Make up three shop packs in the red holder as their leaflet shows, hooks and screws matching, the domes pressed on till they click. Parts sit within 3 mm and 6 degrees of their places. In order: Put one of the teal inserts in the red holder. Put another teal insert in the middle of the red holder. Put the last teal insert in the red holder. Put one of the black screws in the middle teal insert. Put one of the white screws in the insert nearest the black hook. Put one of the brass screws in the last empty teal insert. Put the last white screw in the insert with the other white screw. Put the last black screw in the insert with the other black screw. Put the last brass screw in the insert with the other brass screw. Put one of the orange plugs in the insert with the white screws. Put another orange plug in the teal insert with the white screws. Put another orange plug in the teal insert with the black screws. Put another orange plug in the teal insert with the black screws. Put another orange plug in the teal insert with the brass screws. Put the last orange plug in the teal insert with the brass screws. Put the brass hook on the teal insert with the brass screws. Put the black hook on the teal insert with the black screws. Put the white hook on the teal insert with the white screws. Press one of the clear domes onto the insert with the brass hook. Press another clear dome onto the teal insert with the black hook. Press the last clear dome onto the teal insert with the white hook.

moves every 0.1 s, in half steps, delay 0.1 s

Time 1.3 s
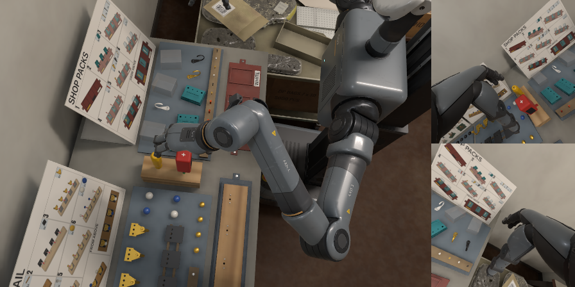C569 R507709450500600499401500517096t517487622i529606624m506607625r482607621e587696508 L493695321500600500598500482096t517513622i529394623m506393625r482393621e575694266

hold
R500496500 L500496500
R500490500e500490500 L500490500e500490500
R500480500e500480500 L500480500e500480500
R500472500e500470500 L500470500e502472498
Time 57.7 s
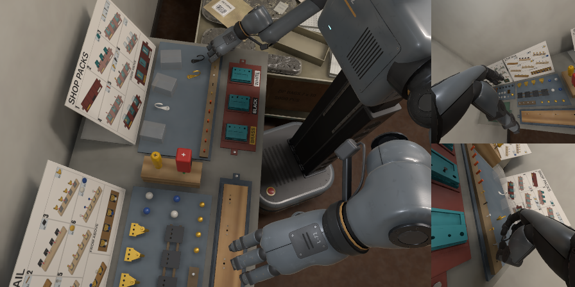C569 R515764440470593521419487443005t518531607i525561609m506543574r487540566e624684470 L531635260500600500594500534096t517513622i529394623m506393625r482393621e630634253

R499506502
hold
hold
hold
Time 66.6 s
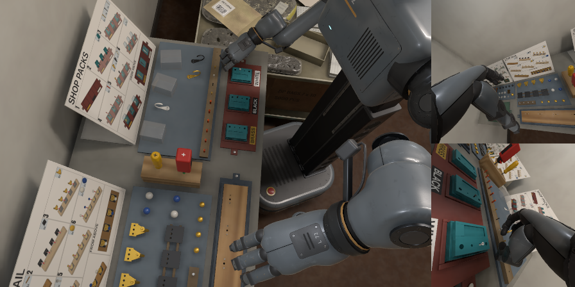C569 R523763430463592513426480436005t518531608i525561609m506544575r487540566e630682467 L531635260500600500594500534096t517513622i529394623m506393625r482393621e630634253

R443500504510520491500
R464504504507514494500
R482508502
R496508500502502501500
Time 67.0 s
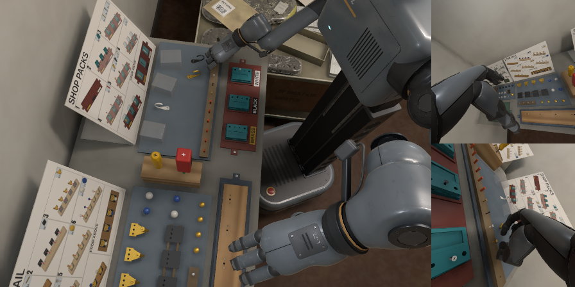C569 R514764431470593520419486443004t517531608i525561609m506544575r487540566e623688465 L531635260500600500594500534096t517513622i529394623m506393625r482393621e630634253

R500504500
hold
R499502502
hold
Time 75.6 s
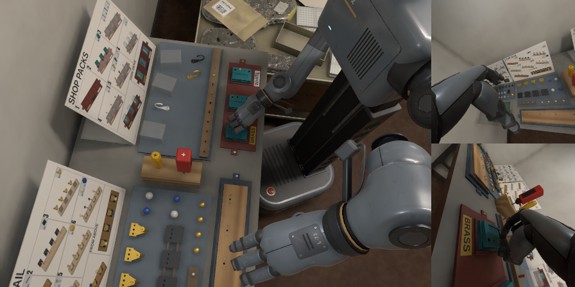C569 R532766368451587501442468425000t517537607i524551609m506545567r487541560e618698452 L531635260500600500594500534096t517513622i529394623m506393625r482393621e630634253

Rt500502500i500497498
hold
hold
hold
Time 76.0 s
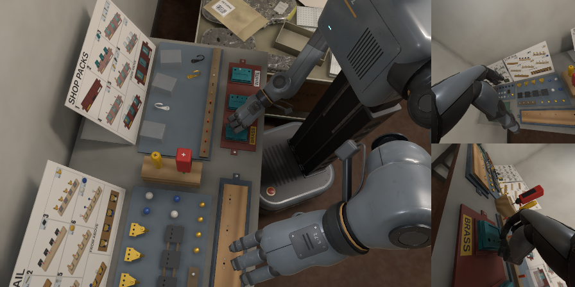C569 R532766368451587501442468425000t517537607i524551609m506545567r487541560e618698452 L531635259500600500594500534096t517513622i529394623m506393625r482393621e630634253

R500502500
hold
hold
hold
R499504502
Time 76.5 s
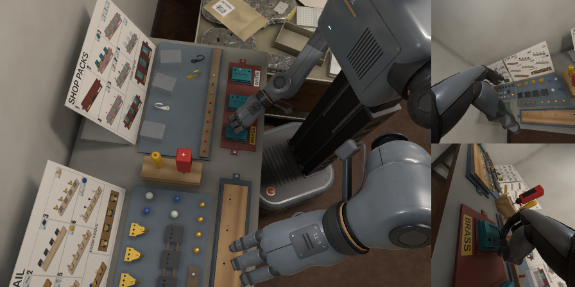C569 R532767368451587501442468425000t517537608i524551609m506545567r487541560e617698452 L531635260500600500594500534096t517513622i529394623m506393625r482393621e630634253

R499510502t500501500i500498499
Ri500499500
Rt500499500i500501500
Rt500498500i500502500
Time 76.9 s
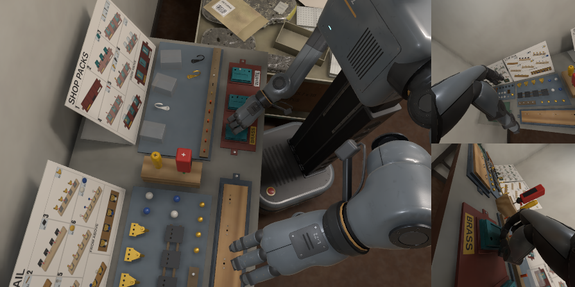C569 R532768368451587501442468425000t517537607i524551609m506545567r487541560e616698452 L531635260500600500594500534096t517513622i529394623m506393625r482393621e630634253

Rt500497500i500503500
Rt500496500i500503500
Rt500493501i500507500m500500501r500500501
Rt501491501i501507500m500499504r500499504
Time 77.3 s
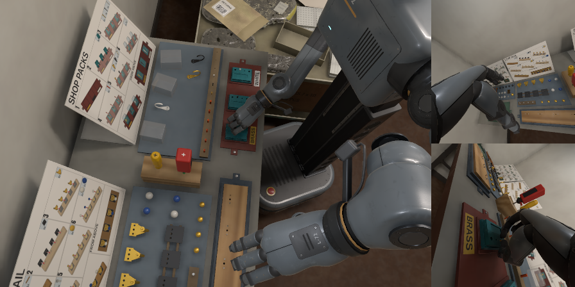C569 R532768368451587501442468425000t516534607i525555609m506545567r487541560e616698452 L531635259500600500594500534096t517513622i529394623m506393625r482393621e630634253

Rt501492501m500500505r500499505
Rt501493501i500503500m500500505r500499505
Rt501495501m500500504r500500503
hold
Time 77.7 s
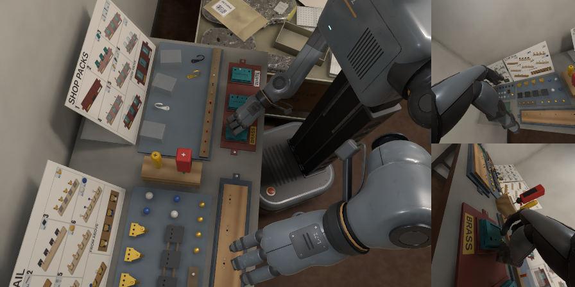C569 R532768368451587501442468425008t517528607i525561609m506544573r487540566e617698452 L531635260500600500594500534096t517513622i529394623m506393625r482393621e630634253

hold
Rt501498502m500500501
Rt502499502
hold
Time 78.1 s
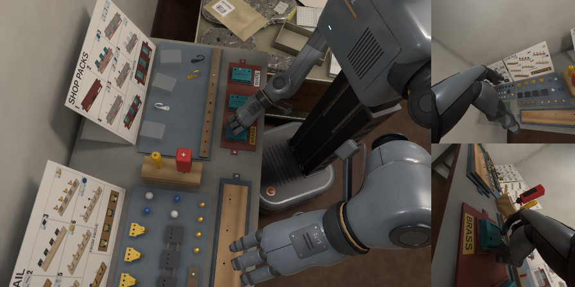C569 R532767368451587501442468425008t517527607i525561609m506544575r487540566e617698452 L531635260500600500594500534096t517513622i529394623m506393625r482393621e630634253

Rt502499501
hold
Rt501499501
Rt501500501
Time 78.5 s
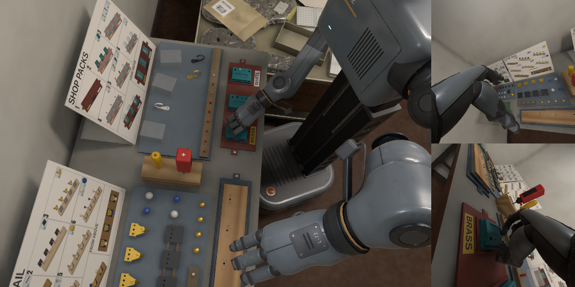C569 R532767368451587501442468425008t517528607i525561609m506544575r487540566e617698452 L531635260500600500594500534096t517513622i529394623m506393625r482393621e630634253

hold
hold
R499488502
R496474511t501500502
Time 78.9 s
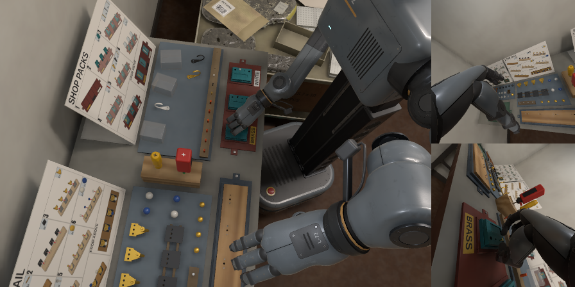C569 R532767368451587501442468425008t518528608i525561609m506544575r487540566e618698452 L531635260500600500594500534096t517513622i529394623m506393625r482393621e630634253

R483474539503506499500t500502500
R474484569505512493500t499503499
R468492586504516491500t499503499
R464496596504516491500
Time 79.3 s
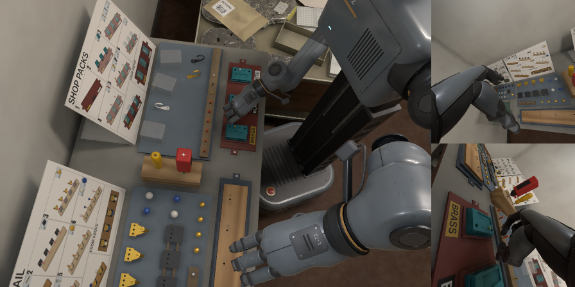C569 R527763382455589507435473429005t517531608i525561609m506544575r487540566e621695455 L531635259500600500594500534096t517513622i529394623m506393625r482393621e630634253

R464498597505516491500
R464498596505516491500
R465498594505516491500
R466498592505514493500
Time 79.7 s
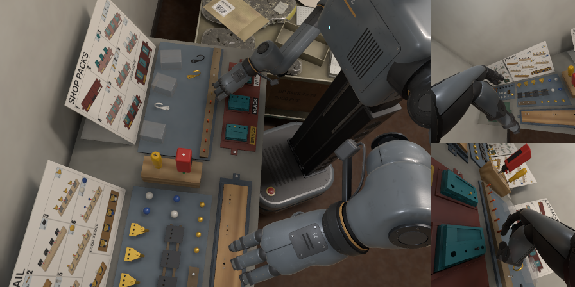C569 R519763404463592515425480437004t517531608i525561609m506544575r487540566e617691467 L531635260500600500594500534096t517513622i529394623m506393625r482393621e630634253

R469500584505514493500
R473500571505512493500
R482504549504508495500e481490527
R490508526
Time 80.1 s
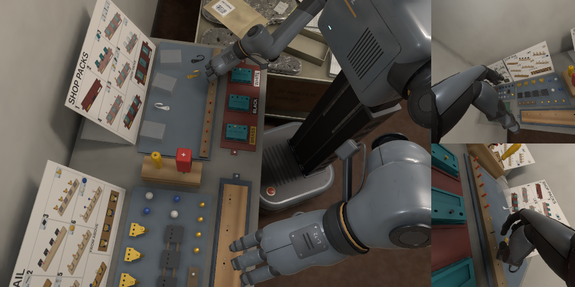C569 R514763419469593520420485442004t517531608i525561609m506544575r487540566e613688474 L531635260500600500594500534096t517513622i529394623m506393625r482393621e630634253

R496508511
R499506504502502501500
hold
hold
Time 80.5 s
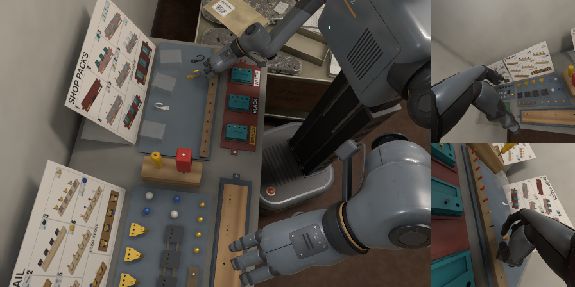C569 R513765421469593521419486443004t517531608i525561609m506544575r487540566e613688474 L531635259500600500594500534096t517513622i529394623m506393625r482393621e630634253

hold
hold
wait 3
R500510500
R500518500
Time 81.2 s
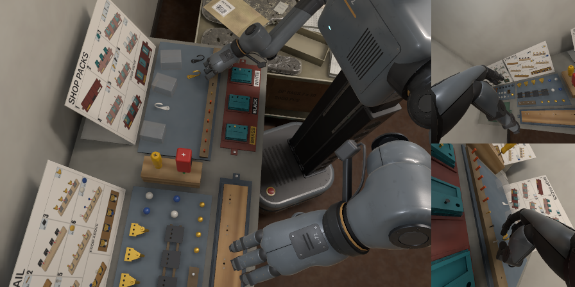C569 R513766421469593521419486443004t517531608i525561609m506544575r487540566e613689473 L531635260500600500594500534096t517513622i529394623m506393625r482393621e630634253

R499518502
R497518501
R497516501
R500512500
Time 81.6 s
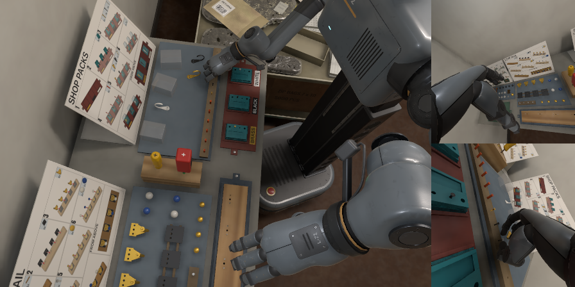C569 R513769421469593521419486443004t517531608i525561609m506544575r487540566e613690471 L531635260500600500594500534096t517513622i529394623m506393625r482393621e630634253

hold
R500502500
Rt501501500i500497500
Rt500503500i499495500
hold
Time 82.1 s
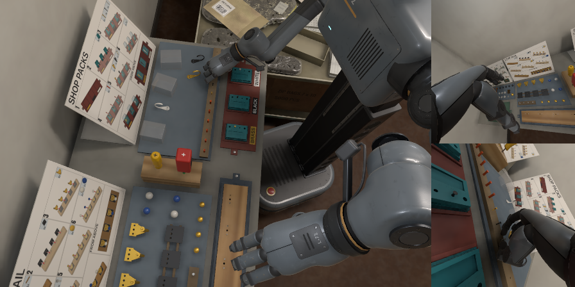C569 R513770421469593521419486443003t517532607i525560609m506544575r487540566e613691471 L531635260500600500594500534096t517513622i529394623m506393625r482393621e630634253

Rt500503500i499495500
Rt500503500i499495500
Rt500503500i499495500
Rt500503500
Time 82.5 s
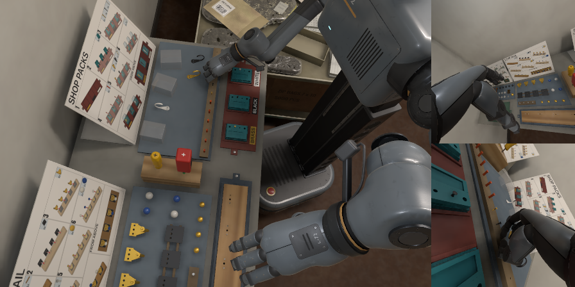C569 R513770421469593521419486443000t517536607i525553609m506544575r487540566e613691470 L531635259500600500594500534096t517513622i529394623m506393625r482393621e630634253

Rt501504500i500498500
Rt501501499i500499499
Rt501503498i500497498m500500497r500500498
Rt501504497i500495497r500500497
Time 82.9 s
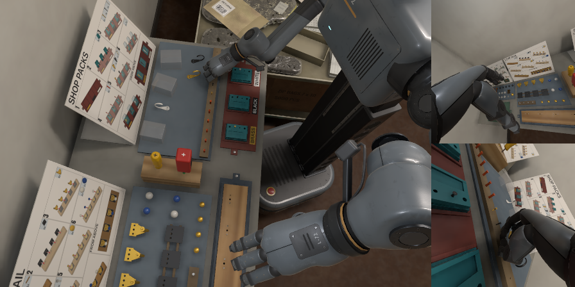C569 R513770421469593521419486443000t517537607i524552608m506544574r487540566e613691470 L531635259500600500594500534096t517513622i529394623m506393625r482393621e630634253

Rt501502499i500497499m500500497
Rt500501500m500500497r500500497
Rm500500497r500500497
Rm500500497
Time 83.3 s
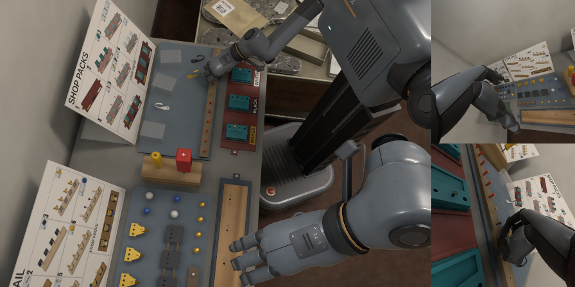C569 R513770421469593521419486443000t517537607i524551608m506544571r487540562e613691470 L531635259500600500594500534096t517513622i529394623m506393625r482393621e630634253

R499498502t501502499m500500497r500501498
R499488502
R504476501
R524472505497494501500
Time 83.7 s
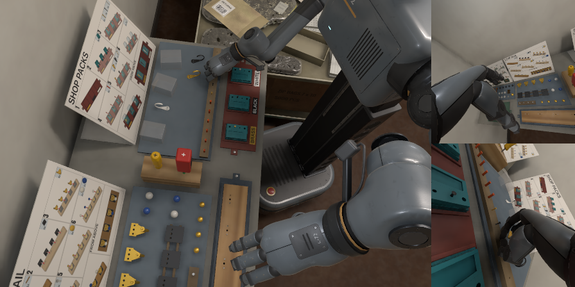C569 R513768421469593521419486443000t517537607i524551608m506544567r487541560e613689472 L531635260500600500594500534096t517513622i529394623m506393625r482393621e630634253

R547470507497488503500
R575476511495480507500t500503499
R594484516494474511500i500497499
R600490518494472511500t501504498i500496498m500500499r500501499
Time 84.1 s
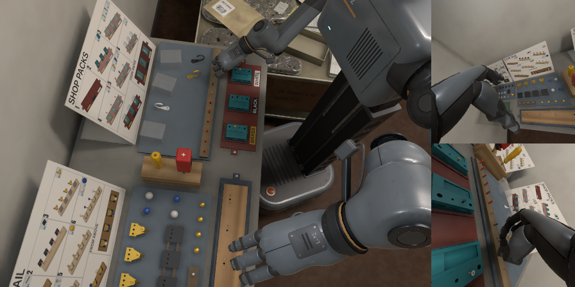C569 R525763423464592514427481435000t517537607i524551608m506544567r487541560e630679470 L531635260501600500594500534096t517513622i529394623m506393625r482393621e630634253

R591494515494476511500t501504498m500501498r500501498
R560508510495484507500t501505498i500495497r500501498
R530520507497490503500m500501498r500501498
R511520504m500500498
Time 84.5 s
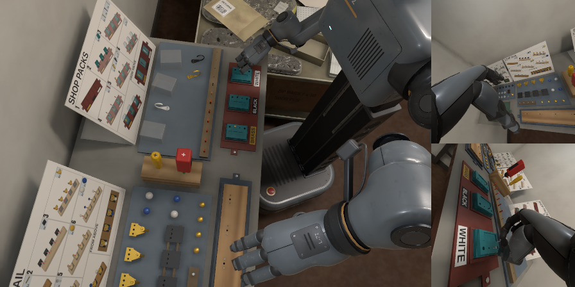C569 R542763426457590505439475425000t517538607i524551609m506545565r487542558e644673456 L532635259500600500594500534096t517513622i529394623m506393625r482393621e630634253

R501510503500500500500t501503499i500497498m500500499r500500499
R500504500t500502499i500498498m500499501r500499501
R503502499m500499502r500499502
Rm500499503
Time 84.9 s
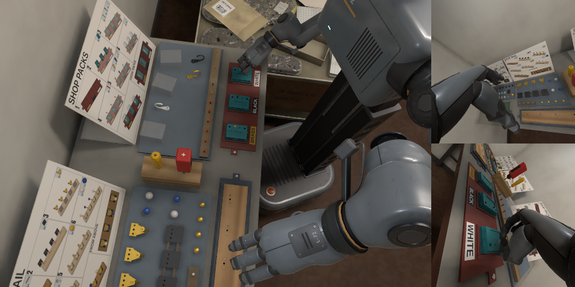C569 R542765426456590505439474425000t517538607i524551609m506544565r487542558e644674455 L531635260500600500594500534096t517513622i529394623m506393625r482393621e630634253

Rm500500502
hold
hold
hold
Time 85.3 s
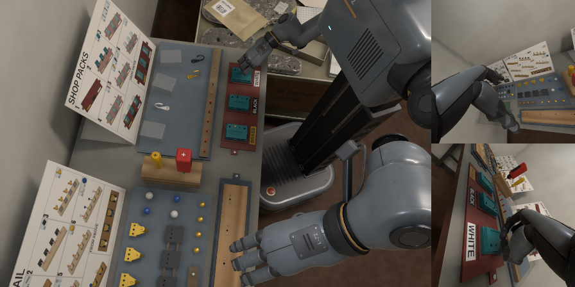C569 R542765426456590505439475425000t517538607i524551609m506544567r487542559e644674455 L531635260500600500594500534096t517513622i529394623m506393625r482393621e630634253

hold
R502502507495498502500
R501504513490496503500
R500506511492498504500
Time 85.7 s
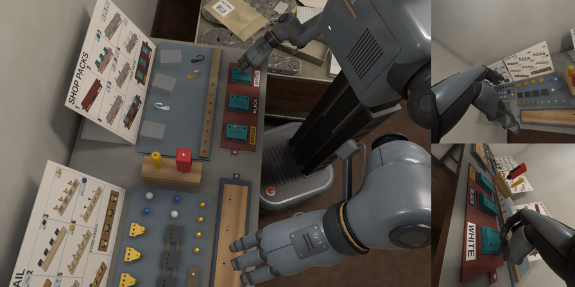C569 R543765427455589502440472425000t517538607i524551609m506544567r487542559e643674455 L531635259500600500594500534096t517513622i529394623m506393625r482393621e630634253

Re497502503
R500504500
R501504498
R500504500
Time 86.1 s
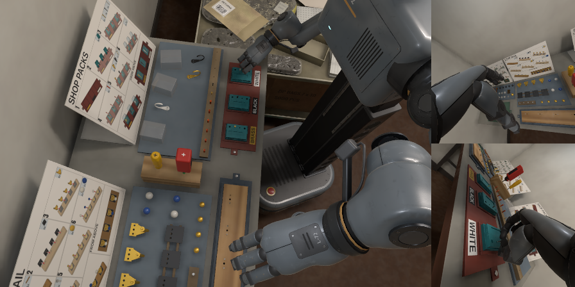C569 R543766428454589500441469425000t517538607i524551609m506544567r487542559e643675455 L531635260500600500594500534096t517513622i529394623m506393625r482393621e630634253

R500504500
hold
hold
hold
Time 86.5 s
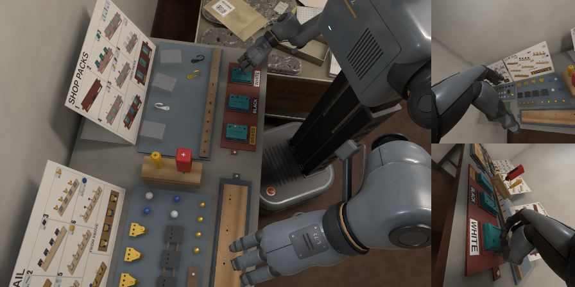C569 R543767428454589500441469425000t517538607i524551609m506544567r487542559e643675455 L531635260500600500594500534096t517513622i529394623m506393625r482393621e630634253

R500506500
R500512500t500501500i500498499r500500501
R500510500i500499500
Rt500499500i500501500r500500499
Rt500498500i500502500r500500499
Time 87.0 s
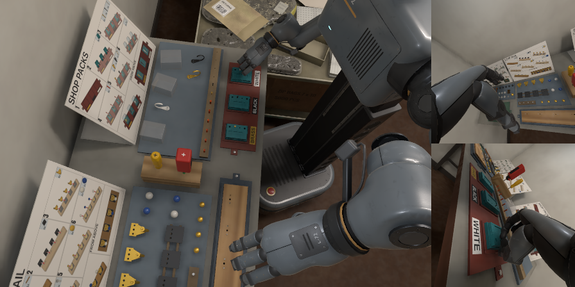C569 R543769427454589500441469425000t517538607i524551609m506544567r487542560e642676454 L531635260500600500594500534096t517513622i529394623m506393625r482393621e630634253

Rt500497500i500503500
Rt500496500i500503500
Rt500493501i500507500m500500501r500500501
Rt501491502i501507500m500500504r500499504
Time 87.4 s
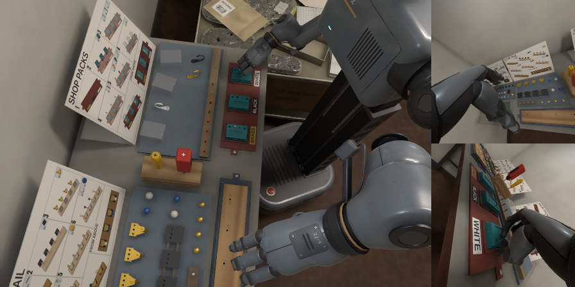C569 R543769427454589500441469425000t516536606i525555609m506544567r487542559e642676454 L531635259500600500594500534096t517513622i529394623m506393625r482393621e630634253

Rt501491501m500500506r500499505
Rm500500505r500499505
Rt501494502m500500504r500499504
Rt501496501
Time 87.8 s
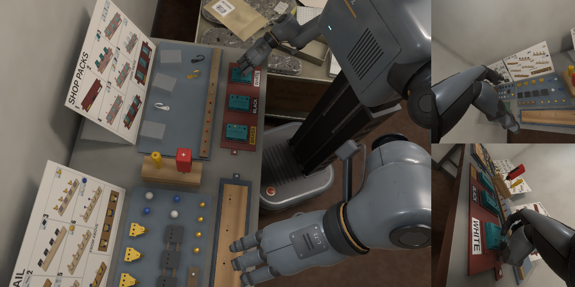C569 R543768427454589500441470425007t517529606i525561609m506544573r487541564e642676454 L531635259500600500594500534096t517513622i529394623m506393625r482393621e630634253

Rr500500502
Rt502498501
hold
hold
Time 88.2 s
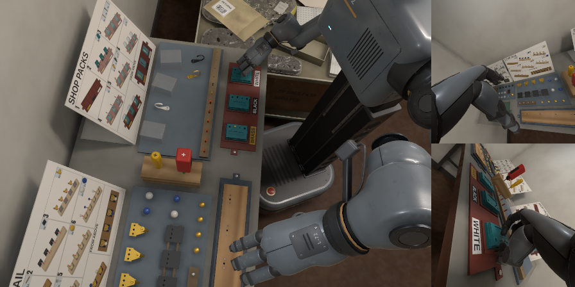C569 R543768428454589500441470425008t517527606i525561609m506544575r487540567e642676454 L531635260500600500594500534096t517513622i529394623m506393625r482393621e630634253

Rt501499502
R500500500t501500502
R498488499
R489474494501502498500t501499502
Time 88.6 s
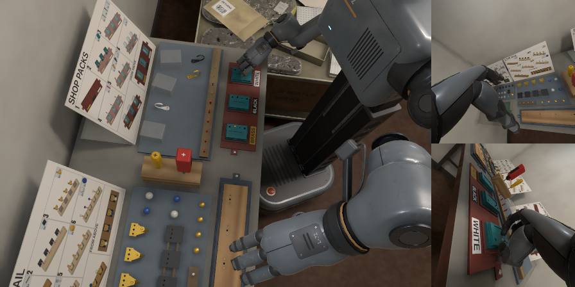C569 R543768428455589500441470425008t518528608i525561609m506544575r487541567e643675455 L531635260500600500594500534096t517513622i529394623m506393625r482393621e630634253

R463472480504510495500t500502500
R434482465507518492500t499504499
R414492455508522490500
R407496452509524488500
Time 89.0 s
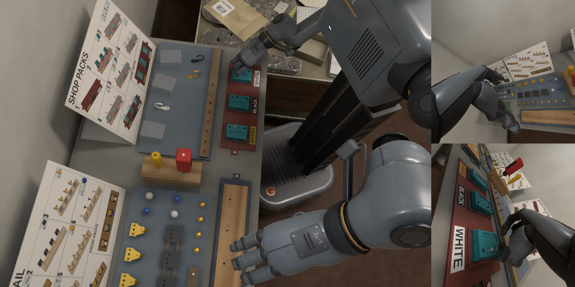C569 R533763422459591507433475430006t518530608i525561609m506544575r487541567e633680465 L532635259500600500594500534096t517513622i529394623m506393625r482393621e630634253

R411498458511524489500
R425502466510522491500
R450504473507516494500
R473506481504508495500
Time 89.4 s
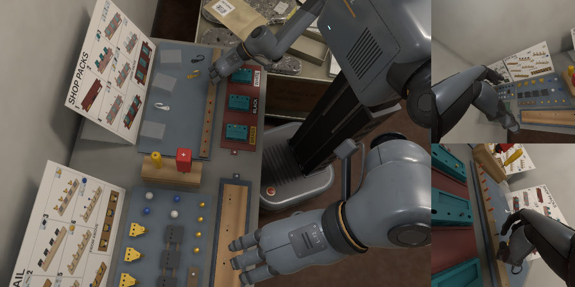C569 R514764414468593519420485441004t517531608i525561609m506544575r487541567e612691471 L531635260501600500594500534096t517513622i529394623m506393625r482393621e630634253

R488508493
R496506500
R497504501
hold
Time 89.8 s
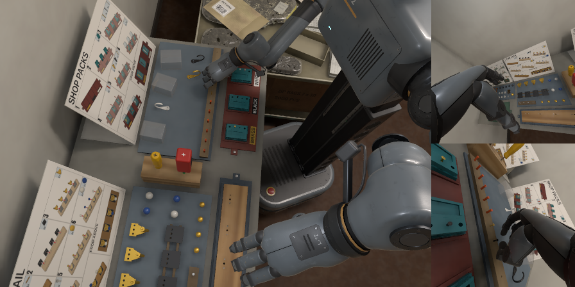C569 R512765412470593521419487443004t517531608i525561609m506544575r487541567e610693470 L531635259500600500594500534096t517513622i529394623m506393625r482393621e630634253

hold
hold
hold
hold
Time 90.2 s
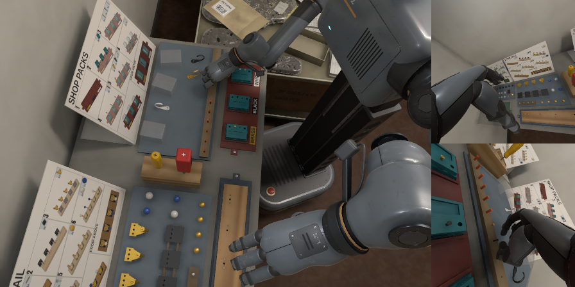C569 R512765412470593521419487443004t517531608i525561609m506544575r487541567e610693470 L531635259500600500594500534096t517513622i529394623m506393625r482393621e630634253

hold
R501508498500502500500
R501514496
R501516496499500502500
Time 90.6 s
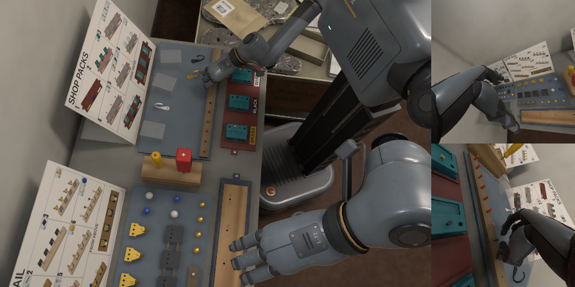C569 R512766412470593521419487443004t517531608i525561609m506544575r487541567e610693469 L531635260500600500594500534096t517513622i529394623m506393625r482393621e630634253

R501516498
R501516498
R500512500
hold
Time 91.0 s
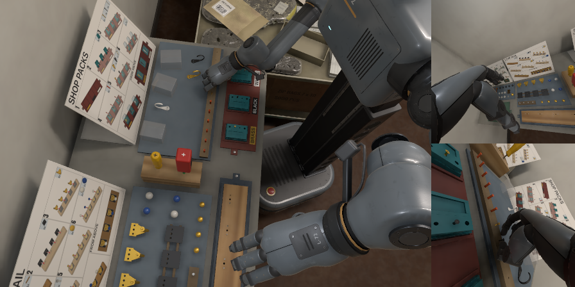C569 R512770411470593521419486443004t517531608i525561609m506544575r487541567e611695466 L531635260500600500594500534096t517513622i529394623m506393625r482393621e630634253

hold
Rt500501500i500497500
Rt500503500i500495500
hold
Rt500504500i500495500
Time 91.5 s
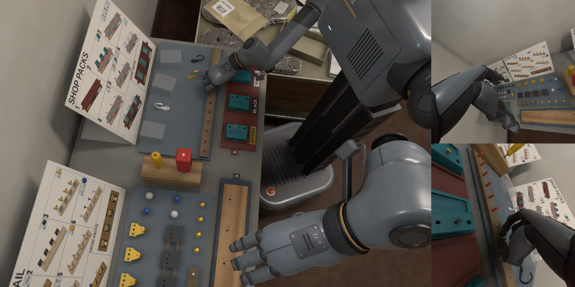C569 R512770411470593521419486443000t517534607i525557609m506544575r487541567e611695466 L531635260500600500594500534096t517513622i529394623m506393625r482393621e630634253

Rt500503500i500495500
Rt500503500i500495500
Rt500503500i500496500
Rt500504500
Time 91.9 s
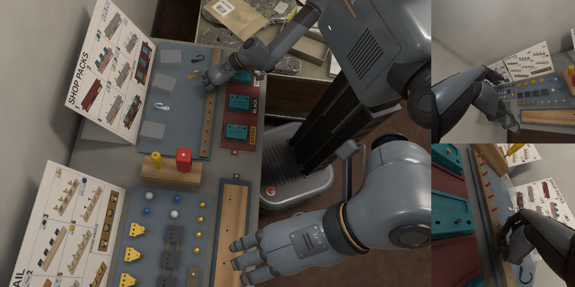C569 R512770411469593521419486443000t517537608i524552609m506544575r487541567e611695466 L531635259500600500594500534096t517513622i529394623m506393625r482393621e630634253

Rt500501499i500499499
Rt501503498i500497498m500500498r500500498
Rt501505496i499495496m500500497r500500497
Rt501503498i500497498m500500497
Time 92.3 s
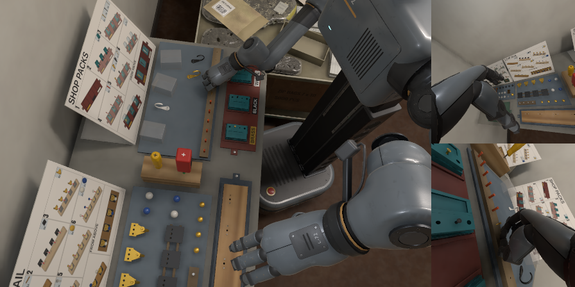C569 R512770411470593521419486443000t517538607i524551609m506544573r487541565e611695466 L531635260500600500594500534096t517513622i529394623m506393625r482393621e630634253

Rt500501499i500498499m500500497r500500497
Rm500500497r500500497
Rm500500497r500500497
Rm500500497r500501498
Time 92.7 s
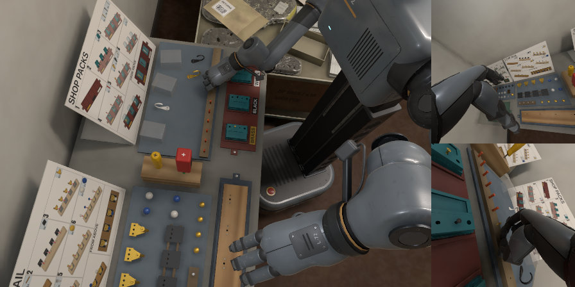C569 R512770411469593521419486443000t517537607i524551609m506544569r487541561e611695466 L531635259500600500594500534096t517513622i529394623m506393625r482393621e630634253

hold
hold
R500488500
R503476499
